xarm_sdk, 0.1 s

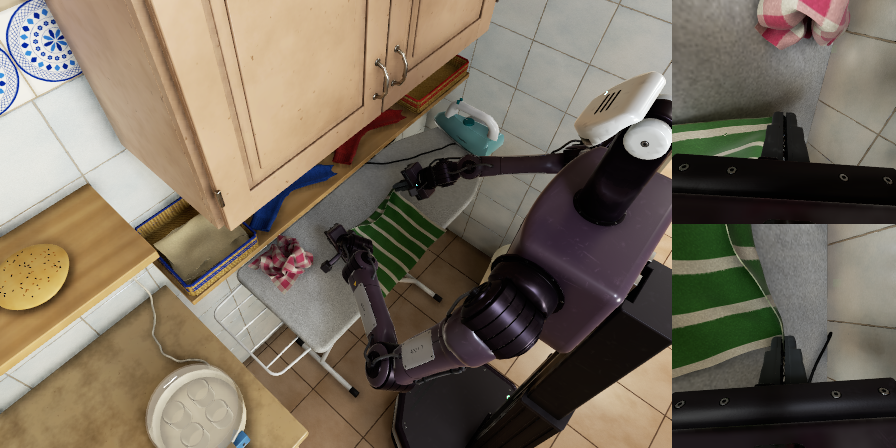R 588 -245 947, 68 10 -73, 73 -1 68, 2. L 608 53 948, 66 -23 -72, 73 -1 68, 1. Base. Camera 51 623 2140, 40 -42 -81, -74 -67 -2
right.set_servo_cartesian([588.4, -245.3, 947.5, 137.0, -4.8, 93.5])
right.set_gripper_position(14)
left.set_servo_cartesian([608.0, 53.3, 947.8, 136.5, 9.3, 80.5])
left.set_gripper_position(11)
base.move(0.0, 0.0, 0.0)

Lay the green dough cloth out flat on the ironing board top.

right.set_servo_cartesian([599.1, -245.6, 942.5, 138.6, -4.5, 93.3])
right.set_gripper_position(0)
left.set_servo_cartesian([618.4, 53.9, 943.1, 137.9, 9.9, 80.8])
left.set_gripper_position(0)
base.move(0.0, 0.1, 0.0)
